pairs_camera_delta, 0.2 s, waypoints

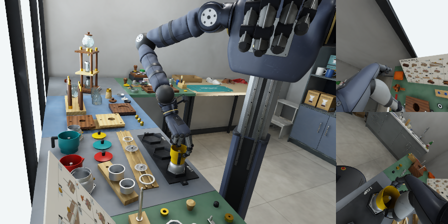R 45 145 860, -12 93 35, 65 34 -68, 59, tips 14 10 124, 24 83 126, 6 84 125, -10 43 56, -22 42 51. L 118 -91 285, -11 93 35, 49 -25 83, 96, tips 15 12 123, 21 -106 124, 4 -106 125, -13 -107 122, -28 -104 102. Base. Camera 538, 11 -93 -35

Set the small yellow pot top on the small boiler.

R: position x=+2 y=+1 z=-2 rotation rx=-4.5 ry=+32.9 rz=+11.9 grip=-14 thumb thumb_x=+6 thumb_y=+41 thumb_z=-10 index index_x=-1 index_y=-21 index_z=-3 middle middle_x=+0 middle_y=-21 middle_z=-5 ring ring_x=+0 ring_y=-1 ring_z=+0 little little_x=+0 little_y=+0 little_z=+0 | L: position x=-1 y=+0 z=+0 | base forward=+0 left=+0 turn_left=-0.1
